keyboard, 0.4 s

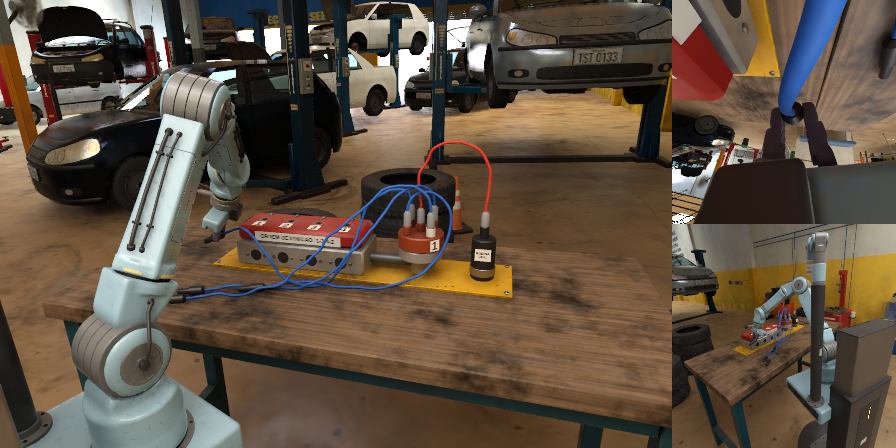R -318 408 1136, -29 91 29, -23 22 -95, 19. Base. Camera 529, -2 33 94, 100 5 0

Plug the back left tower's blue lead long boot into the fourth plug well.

> d68 r38 s7 i1 q9 l14 x19
